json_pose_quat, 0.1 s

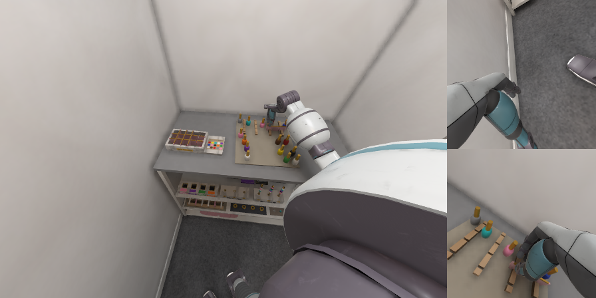R 603 -701 928, 0 0 -100, 80 -59 0, 12, tips 21 42 153, 30 74 155, 6 74 154. L 78 366 272, -48 25 -84, -86 9 51, 119, tips 22 14 152, 30 -130 154, 6 -130 154. Base. Head -32 49. Camera 103 -41 1540, 56 -35 -75, -52 -85 0
{"right": {"position": [0.603, -0.701, 0.928], "rotation": [0.001, 0.893, 0.450, -0.001], "gripper": 0.012, "thumb": [0.021, 0.042, 0.153], "index": [0.030, 0.074, 0.155], "middle": [0.006, 0.074, 0.154]}, "left": {"position": [0.078, 0.366, 0.272], "rotation": [0.106, 0.622, -0.732, -0.258], "gripper": 0.119, "thumb": [0.022, 0.014, 0.152], "index": [0.030, -0.130, 0.154], "middle": [0.006, -0.130, 0.154]}, "base": [0.000, 0.000, 0.000], "head": [-0.550, 0.849]}

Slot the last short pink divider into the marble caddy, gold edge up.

{"right": {"position": [0.602, -0.701, 0.924], "rotation": [0.001, 0.893, 0.451, -0.002], "gripper": 0.013}, "head": [-0.549, 0.848]}
